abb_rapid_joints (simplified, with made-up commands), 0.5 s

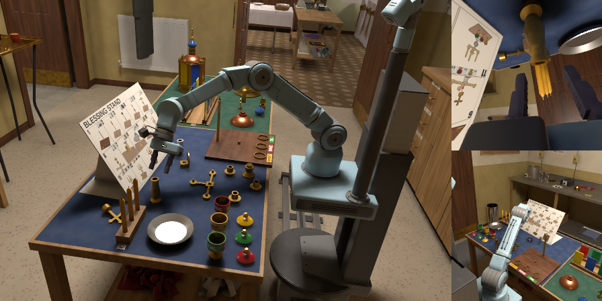R joints -18 49 14 67 17 49 99, 668 391 119, 16 63 -76, -97 26 1, 44. Torso joints 413. Base. Camera 342 1343 731, 9 -87 -48, -99 -13 6
MoveAbsJ [-18.2,48.6,13.8,67.1,17.4,48.9,98.7], v10, fine, tool0;
g_MoveTo 44.0;
Set_torso [413.2];
Set_base [0.0,0.0,0.0];

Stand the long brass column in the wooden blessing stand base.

MoveAbsJ [-18.9,49.7,13.7,66.6,17.9,47.8,98.9], v20, fine, tool0;
Set_base [0.0,-0.2,0.0];
